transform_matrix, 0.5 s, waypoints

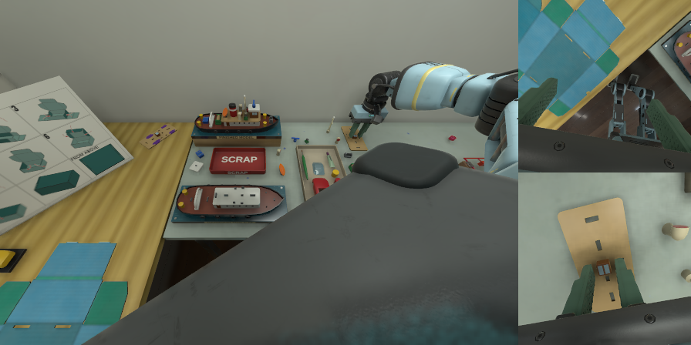R 416 -674 25, -1 0 -100, 54 84 0, 26. L 399 297 402, 0 0 -100, 0 -100 0, 110. Base. Head -32 54. Camera 169 -39 517, 49 -31 -81, -54 -84 0
right matrix: -0.843 0.538 -0.007 0.416 0.538 0.843 0.004 -0.674 0.008 0.000 -1.000 0.025; gripper: 0.026
left matrix: 1.000 -0.001 0.002 0.399 -0.001 -1.000 -0.001 0.297 0.002 0.001 -1.000 0.402; gripper: 0.110
base: 0.000 0.000 0.000
head: -0.566 0.950

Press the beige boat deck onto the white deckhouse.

right matrix: -0.843 0.538 -0.006 0.416 0.538 0.843 0.004 -0.674 0.007 0.000 -1.000 0.019; gripper: 0.021
left matrix: 1.000 0.000 0.000 0.399 0.000 -1.000 0.000 0.297 0.000 0.000 -1.000 0.403
base: -0.001 0.000 0.000
